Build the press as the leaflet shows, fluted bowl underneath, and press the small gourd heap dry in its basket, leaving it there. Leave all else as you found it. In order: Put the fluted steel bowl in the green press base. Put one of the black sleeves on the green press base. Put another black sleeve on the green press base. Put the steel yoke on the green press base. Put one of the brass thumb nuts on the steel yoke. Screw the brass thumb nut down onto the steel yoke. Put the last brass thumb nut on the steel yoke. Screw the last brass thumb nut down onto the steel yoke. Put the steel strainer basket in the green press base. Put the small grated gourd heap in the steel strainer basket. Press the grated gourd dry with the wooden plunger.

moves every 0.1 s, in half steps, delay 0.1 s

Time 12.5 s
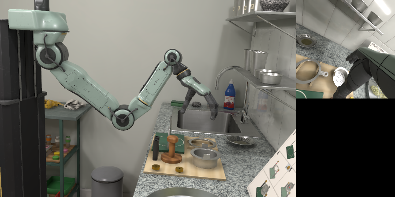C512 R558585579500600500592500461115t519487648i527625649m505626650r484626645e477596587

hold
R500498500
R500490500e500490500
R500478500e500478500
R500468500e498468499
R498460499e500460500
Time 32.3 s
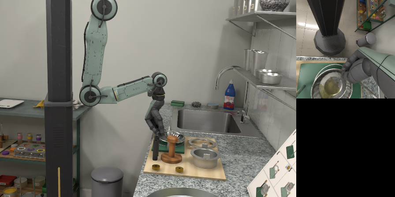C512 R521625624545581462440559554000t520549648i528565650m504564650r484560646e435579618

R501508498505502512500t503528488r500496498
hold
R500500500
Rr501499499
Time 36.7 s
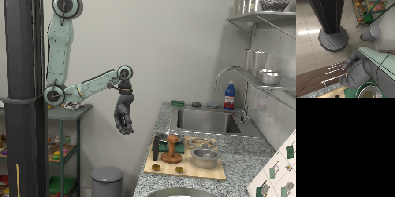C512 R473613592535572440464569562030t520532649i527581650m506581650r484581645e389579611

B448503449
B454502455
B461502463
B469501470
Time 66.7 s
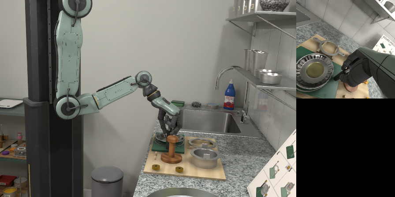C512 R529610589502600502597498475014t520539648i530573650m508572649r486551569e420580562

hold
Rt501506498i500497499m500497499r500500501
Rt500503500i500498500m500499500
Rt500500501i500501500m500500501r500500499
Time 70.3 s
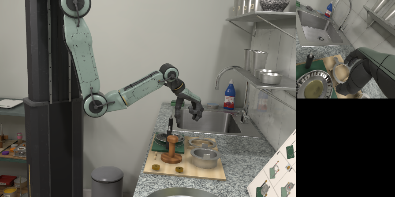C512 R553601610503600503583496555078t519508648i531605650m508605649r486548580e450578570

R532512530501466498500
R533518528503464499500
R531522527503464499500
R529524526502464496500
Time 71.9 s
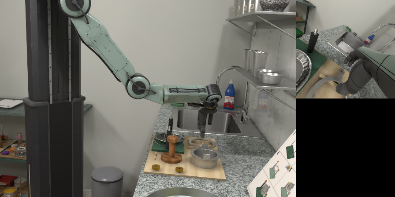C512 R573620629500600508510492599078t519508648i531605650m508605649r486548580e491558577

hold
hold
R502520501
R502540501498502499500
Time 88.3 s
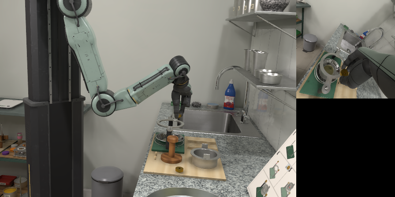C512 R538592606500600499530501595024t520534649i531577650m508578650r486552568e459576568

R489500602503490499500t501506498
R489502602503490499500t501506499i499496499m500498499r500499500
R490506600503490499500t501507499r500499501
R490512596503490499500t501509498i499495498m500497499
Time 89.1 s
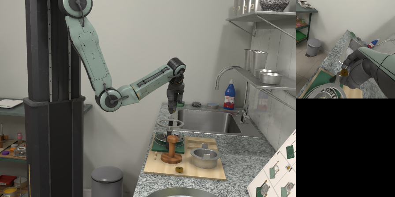C512 R534599639500600499517501598024t520534648i531576650m508578650r486552568e461574578

R499500497502500501500t501509498i499495499
Rt501507499m500497499
R500500500t501506499i499496499
R498506499502500501500r500499501
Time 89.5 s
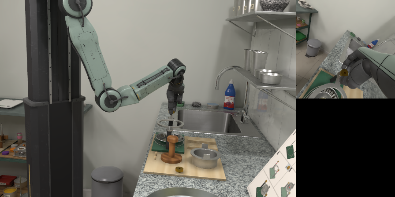C512 R534599638500600500517500598025t520533649i531576650m508578650r486552567e461574578

R497510501m500498499
R498512499t501506499r500499502
R500512500t501505499i500497499
R500512500
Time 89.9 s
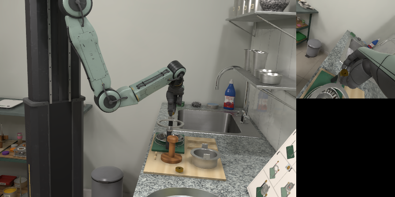C512 R534601639499600501517500598025t520533649i531577650m508578650r487551569e460575577

R500512500r500500501
Rt501506499
Ri499496499
R498502499t501508498m500497499r500500499
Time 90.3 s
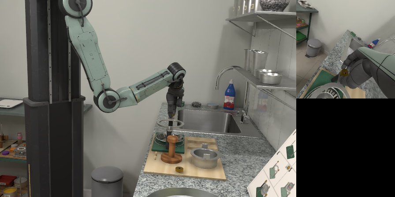C512 R534603639499600501517500598025t520533649i531576650m508578650r487551570e459575577

Rt501509498i499495499m500496499r500500498
Rt502511497i499494498m500495498
Rt502513497i499493498m500494498r500501499
R498502499500504500500r500501499
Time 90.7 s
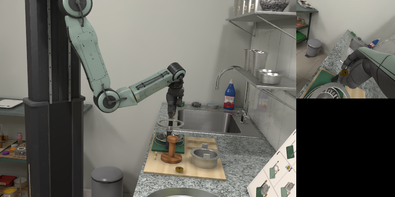C512 R534603639499600501517500598024t520534648i531576650m508578649r487551568e459575577

R500500500500530500500i499493498
R500500500500556500500t502513497
R498500499500568500500
R498502499500570500500
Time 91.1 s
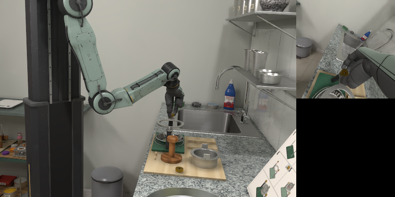C512 R534603639499600501550500586023t520535648i531576650m508578650r486552568e451577576

R500502500500570500500
R500500500500570500500t502511497
R500500500498568499500
R500500500498568499500
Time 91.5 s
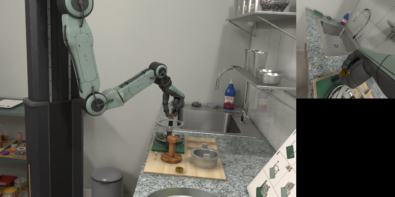C512 R534603639499600501587500549023t519534648i531576650m508578649r487552568e444578576

R498500499500568500500
R500500500500570500500
R500500500498570499500
R500500500497572501500
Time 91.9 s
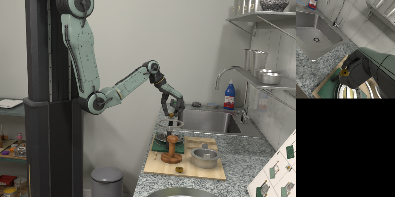C512 R534603639500600501600500498024t520534648i531576650m508578649r486552568e445578580

R500500500499576502500
R500500500499578502500
R498500499499576502500
R498500499499568502500
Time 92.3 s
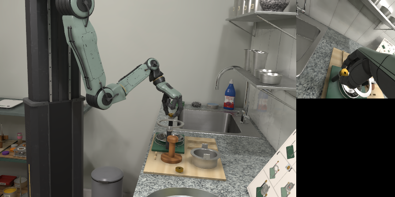C512 R534603639500600501582501443023t520534648i531576650m508578649r487552568e452574592

R498500499499542502500t502513497i498492498
hold
Rt502510497i498493498
R499500497500500500500t502512497
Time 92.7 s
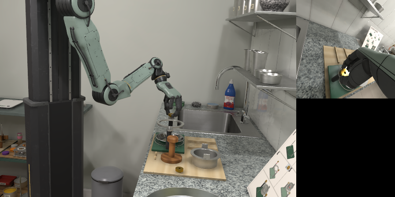C512 R534603639500600501570501429024t520534648i531577650m508578649r486552568e455572596

hold
R498500499t500510498i499494499m500496499
R498498499t500504499i500498499m500499499
R498494499500496500500t500499500i500501500m500501500
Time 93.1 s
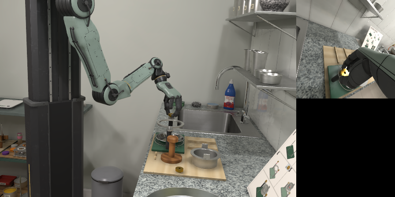C512 R534603639500600501570501428024t521534649i531577650m508578650r486552568e456572596

R498494499500474500500
R498496499500448500500t500499500i500501500m500501500
R498498499502432501500m500501500
R498500499503422499500t500497500i500502500m500503500
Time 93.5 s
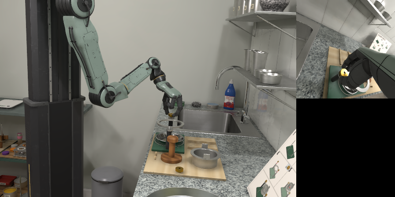C512 R534602639499600500589501455028t521532649i531579650m508580650r487552568e451575589

R500500500501420498500t499495500i500506500m500505500r500499503
R500498500501424498500i500507500r500497507
R500498500503428499500i500504500r500497508
R500500500503430499500t499499500r500498508
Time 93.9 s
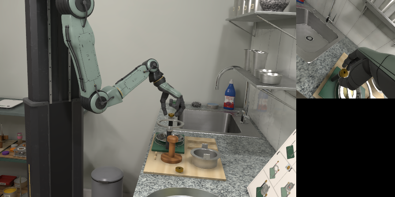C512 R534602639499600500599501512038t520528649i531586650m508584650r487549574e445578579

R500500500503430499500i500499500
R500498500504432497500r500500503
R501498498503432499500r500500502
R501500498503432499500
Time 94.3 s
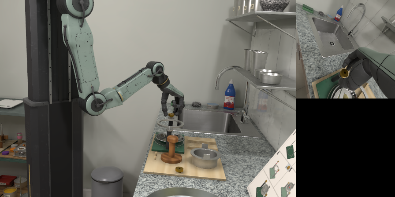C512 R534602639499600500580500560038t520527649i531585650m508584650r487548579e445578575

R502500501503432499500
R502498501500432500500
R501498498500428500500
R501500498502424501500
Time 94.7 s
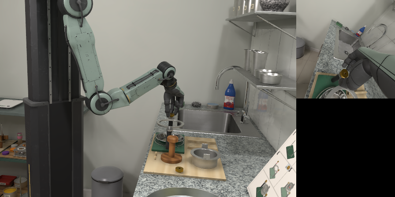C512 R534602638500600500531500595038t520527649i531585650m508584650r487548580e454576576

R500500500502420501500
R502500501500416500500
R503498499500416500500
R503498499499424502500
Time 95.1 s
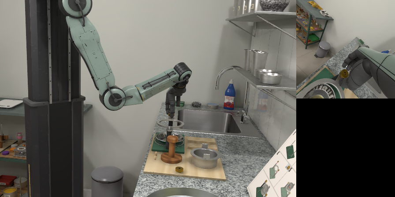C512 R534602638500600501476499597038t520527649i531585650m508584650r487548580e469571580

R500498500499436502500
R498498499499462502500
hold
R500500500500500500500
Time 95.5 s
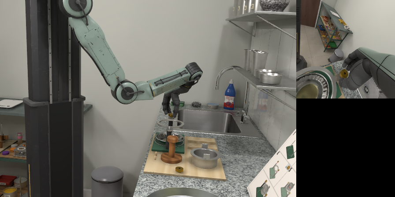C512 R534602638499600501448499585038t520527649i531585650m508584650r487548580e477566584

hold
Rt500502500i500497500m500499500
Rt500505500i500494500m500495500
R500502500i500494500
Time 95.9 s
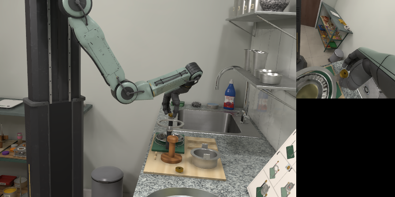C512 R534602638500600501448499585034t520529649i531582650m508583650r487548580e477566584

Rt500504500i500494500m500495500
Rt500504500m500496500
Rt500502499i500498499m500499499
Rt501510497i499496498m500496498r500500497
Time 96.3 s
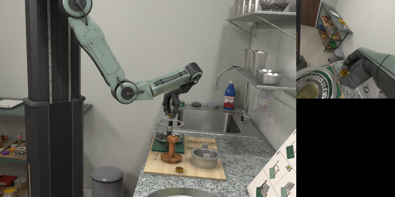C512 R534602638500600501448499586026t519532649i531577650m508578650r487548580e477566584

Rt502518495i499492497m499493497r500500496
Rt502522493i498490497m499491496
Rt502524492i498489497m499490496r500500496
R497500501
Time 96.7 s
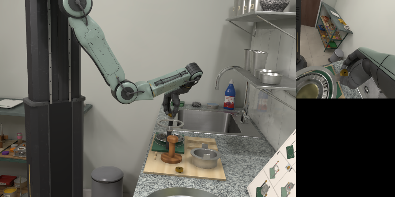C512 R534603638499600501448499586022t519535648i530575649m507577648r487548575e477566584

R499502502i499488497m500490497r500500497
R499502502500504500500t502523493i499489497r500501497
R499502502500526500500t502521494i499490497m500491497r500501497
R499502502500552500500t502519495i498491497m500492497r500501497
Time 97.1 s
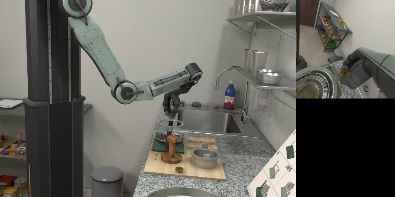C512 R534603638499600501455499589022t519535648i531575649m508577649r487549571e475567583

R499502502500574500500t502517496i498493498m500493498r500501497
R499502502500584500500t502515496i499494498m500494498
R499502502500586500500t502514496m500495498r500501498
R500502500500582500500t502513497i499495499r500502499
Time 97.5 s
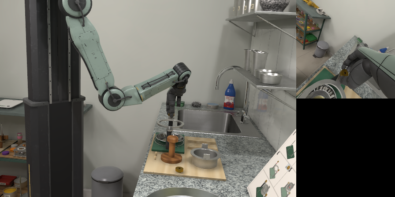C512 R534603639499600501513499599023t519534648i531575649m508577649r487550568e460574578

R500502500500580500500t501512497m500495498
R499502502500576500500t501513497i499494498
R500502500500570500500
R500502500500568500500t502513497
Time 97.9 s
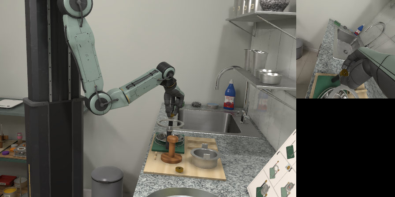C512 R534603639499600501565500576023t519534648i531575649m508578649r487552568e448578575

R500502500498568499500
R500502500498568499500t502514496m500494498
R500502500500568500500
R500502500500570500500i498493498m500493498
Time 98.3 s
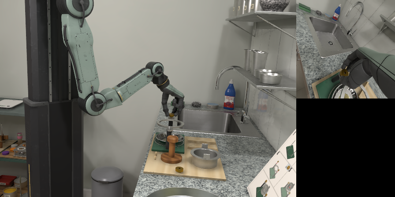C512 R534603639499600502594500534023t519535648i531576649m508578649r487552568e444579576

R500502500497570501500t502515496
R500502500497570501500i498492498
R501502498499574502500
R501502498499578502500
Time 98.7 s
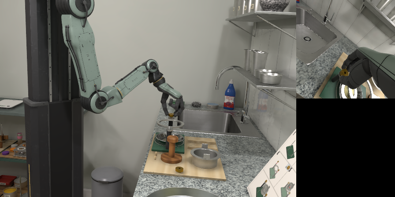C512 R534603639500600502598501479023t520535648i531576650m508578649r487552568e447577584

R501502498499578502500
R499502497499572502500
R498500499499560502500
R498500499499534502500t501514496i499492498
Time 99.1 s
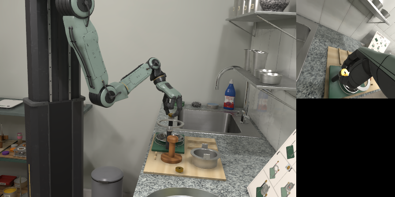C512 R534603639500600501573501432023t520535648i531576650m508577649r487552568e454572595

hold
hold
R499498497t500509498i499495499m500496499
R498496499499494502500t500503500i499498500m500499500
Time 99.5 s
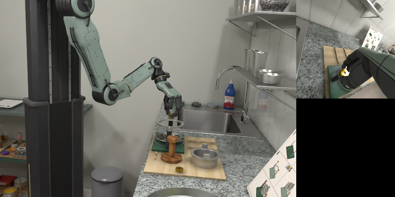C512 R534603639500600501570501428023t521535648i531576650m508577649r487552568e456572596

R498496499500472500500t499500500i499500500m500501500
R498498499500446500500t499500500i500500499
R498498499503430499500t499499499i500501499m500501499
R498498499503422499500m500501500
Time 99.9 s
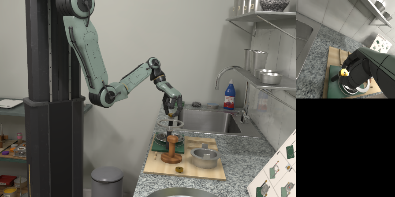C512 R534602639499600500590501456026t520533648i531578650m508579649r487552568e450575589

R500498500501420498500t500497500i500502500m500504500
R501498503501422498500t500495500i500505500m500506500r500498504
R499498502503426499500i500506500m500505500r500499506
R500496500504428497500t499497500i500504500r500499506
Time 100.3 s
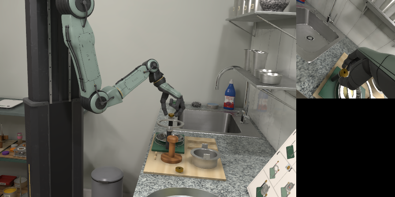C512 R534602639498600500599502512036t520529648i531584650m508584649r487551571e445578579

R500496500504430497500r500499506
R500496500503430499500r500498505
R503498499503432499500r500498505
R503498499503432499500
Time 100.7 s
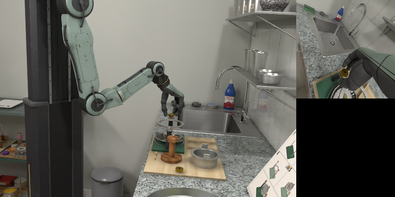C512 R534602639499600500579501561038t519527648i531585650m508585649r487549578e445578575

R502498501503432499500
R500498500503430499500
R501498498501426498500
R503498499501424498500
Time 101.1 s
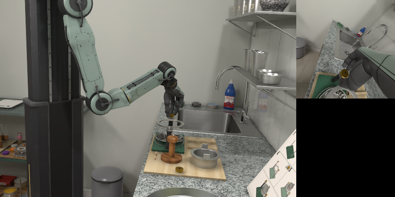C512 R534602638500600500536500593038t519527648i531585650m508585649r487548579e454576576

R502498501502420501500
R502498501502416501500
R503498499500416500500
R501498498500424500500
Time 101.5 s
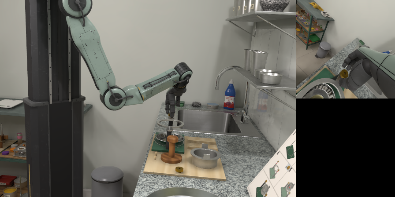C512 R534602638500600501475499597038t519527648i531585650m508585649r487548579e470570581

R500498500500438500500
R499498502499466502500
hold
R500500500500500500500
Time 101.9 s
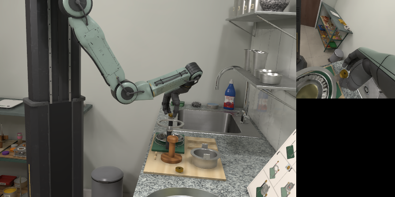C512 R534602639499600501448499585038t519527648i531585650m508585649r487548579e477566584

hold
hold
Rt500501500i500498500m500499500
Rt500504500i500495500m500496500
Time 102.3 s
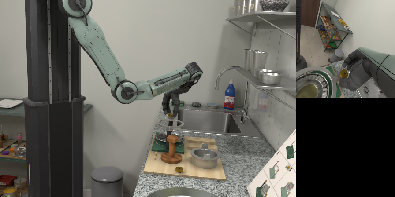C512 R534602639500600501448499585038t519528648i531585650m508585649r487548579e477566584

R500502500
Ri500495500m500496500
Rt500503500i500495500m500496500
hold
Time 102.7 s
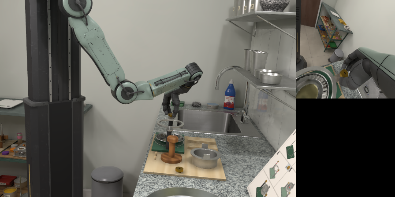C512 R534602638500600501448499585029t519531648i531578650m508580649r487548579e477566584

Rt500503500m500496500
Rt501505499i499498499m500499499
Rt501516496i499493498m499494498r500500497
Rt502526492i498489496m499490496r500500496
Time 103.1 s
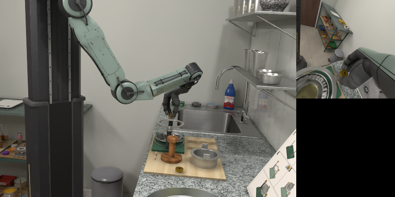C512 R534602638500600501448499585025t520533648i531576649m508578649r487548579e477566584

hold
Rt502525492i498488496m500489496r500500497
R499500502t502523493r500500497
R500502500t502522493i499489497r500500497
